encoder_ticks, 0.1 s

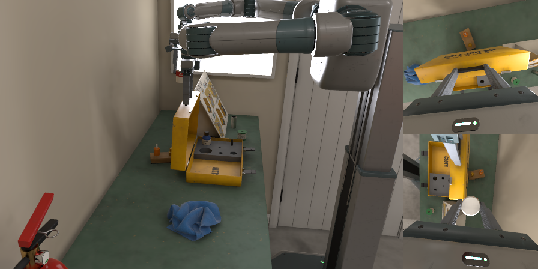R joints 93 52 -97 92 102 -75 -49, 652 -308 354, 3 25 -97, 100 -7 1, 55. L joints 85 0 -93 80 -96 86 -99, 596 -118 290, 2 0 -100, 0 -100 0, 80. Torso joints 902. Base. Camera 380 1325 738, 10 -92 -38, -99 -12 3
3109,2644,949,3092,3212,1191,1495,55,3013,2052,989,2962,956,3024,916,80,902,0,0,2048

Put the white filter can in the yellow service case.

3114,2731,947,3274,3173,1210,1645,49,3003,2015,990,2795,964,3013,787,70,904,0,0,2048
